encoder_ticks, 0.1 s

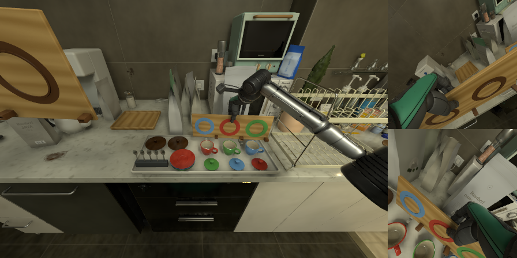R joints 76 36 -55 86 47 -82 39, 638 -172 165, 0 0 -100, 100 0 0, 2, tips 16 39 123, 20 57 126, 4 56 124, -12 54 121, -27 52 109. L joints 148 78 -85 99 94 -104 21, 387 400 474, 8 1 -100, -100 0 -8, 2, tips 14 -36 125, 24 -53 124, 5 -53 125, -13 -54 121, -27 -55 108. Torso joints 262. Base. Head 0 30. Camera 138 0 471, 81 0 -59, 0 -100 0
2916,2453,1422,3023,2585,1113,2489,2,16,39,123,20,57,126,4,56,124,-12,54,121,-27,52,109,3736,2936,1075,3171,3119,861,2286,2,14,-36,125,24,-53,124,5,-53,125,-13,-54,121,-27,-55,108,262,0,0,2048,2049,2387

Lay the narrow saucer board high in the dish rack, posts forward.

2987,2447,1433,3019,2626,1048,2479,0,18,66,110,20,38,117,4,50,121,-12,51,120,-27,52,109,3737,2935,1077,3170,3120,859,2287,0,15,-67,111,20,-42,119,5,-45,120,-12,-49,119,-27,-55,108,262,0,0,2048,2049,2387
